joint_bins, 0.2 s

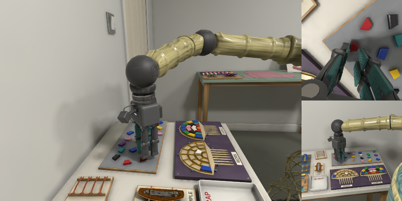R joints 99 -3 77 68 104 81 33, 784 270 42, -1 0 -100, 59 -81 -1, 21. Torso joints 523. Camera 689 743 338, 16 -94 -29, -99 -15 -4

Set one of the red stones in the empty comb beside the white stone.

128 127 127 128 127 128 130 47 128
